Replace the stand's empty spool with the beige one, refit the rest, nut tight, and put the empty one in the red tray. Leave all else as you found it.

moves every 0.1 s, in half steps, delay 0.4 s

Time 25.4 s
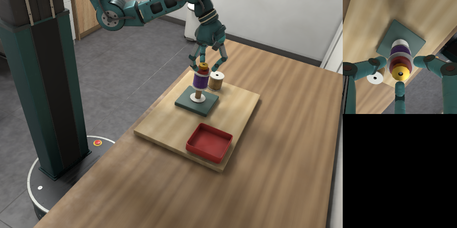C540 R538632470500600500410500544058t500463652i533519652m468519652e460597480

R470500464
R472500460
R484500461m508495499
R500500462m511494499
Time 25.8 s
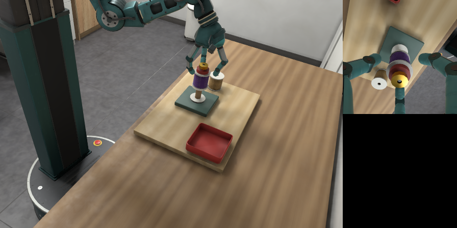C540 R537632465500600501415500553073t500456652i539522653m460523653e460597479

R518500469m512493499
R533500484m510494499
R540500500
R541500516m501500500
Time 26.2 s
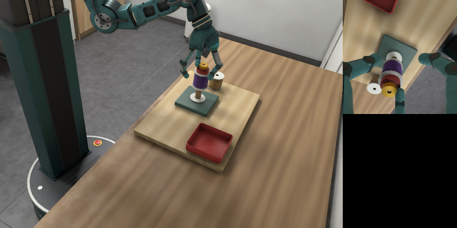C540 R532632459500600501415499553077t500456652i539522653m455526653e456598477

R538502528m496502501
R526502537m493504501
R514502541m490506502
R498504538m488507502
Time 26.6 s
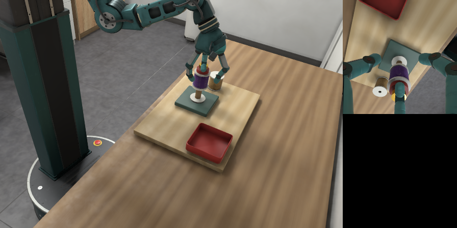C540 R537632455500600501415499553066t500456652i539522653m470518651e460596475

R484504529m486508502
R469500512m490506501
R464498498
R463500484m501500500
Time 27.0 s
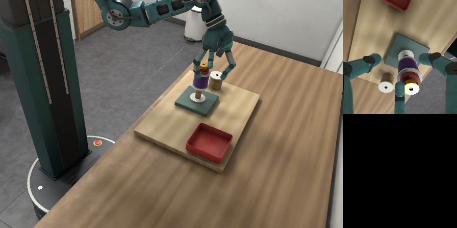C540 R543632462500600501415500553067t500456652i539522653m469518651e465594477

R469500476m504498500
R476502469m507496500
R488500467m509495500
R502500466m511493499
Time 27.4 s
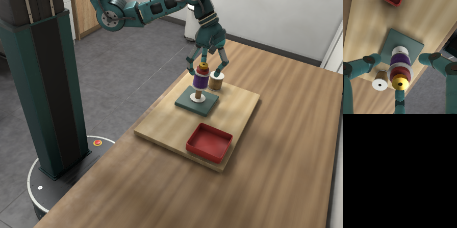C540 R536632464500600500415500553077t500456652i539522653m455526653e460596478

R518498469m513493499
R531498482
R542500500m506497499
R541502516m501500500
